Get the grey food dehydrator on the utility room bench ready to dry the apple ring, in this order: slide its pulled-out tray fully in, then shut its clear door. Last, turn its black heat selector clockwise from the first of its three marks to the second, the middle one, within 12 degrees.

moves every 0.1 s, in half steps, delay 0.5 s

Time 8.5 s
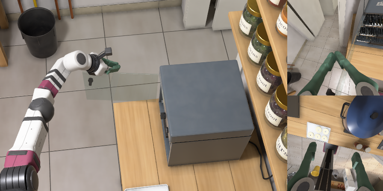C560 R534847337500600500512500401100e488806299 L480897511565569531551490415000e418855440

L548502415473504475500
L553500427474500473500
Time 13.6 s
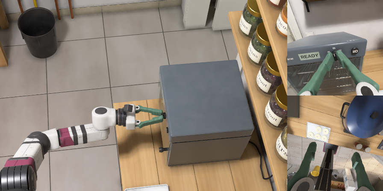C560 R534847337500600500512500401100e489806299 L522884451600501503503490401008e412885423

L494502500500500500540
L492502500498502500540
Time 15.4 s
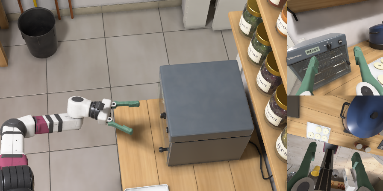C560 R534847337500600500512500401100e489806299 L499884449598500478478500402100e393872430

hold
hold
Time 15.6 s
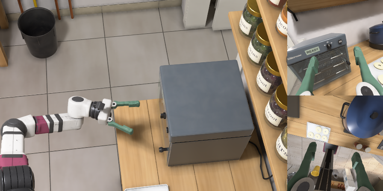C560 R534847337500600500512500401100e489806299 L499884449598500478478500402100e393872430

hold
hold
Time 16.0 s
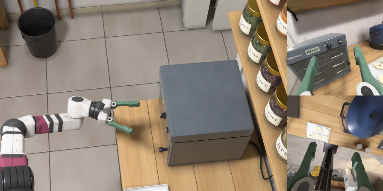C560 R534847337500600500512500401100e489806299 L499884449598500478478500402100e393873430

hold
hold
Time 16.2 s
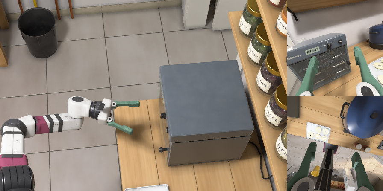C560 R534847337500600500512500401100e489806299 L499884449598500478478500402100e393873430

hold
hold
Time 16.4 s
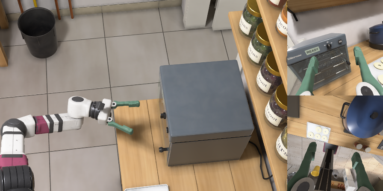C560 R534847337500600500512500401100e489806299 L499884449598500478478500402100e393873430

done
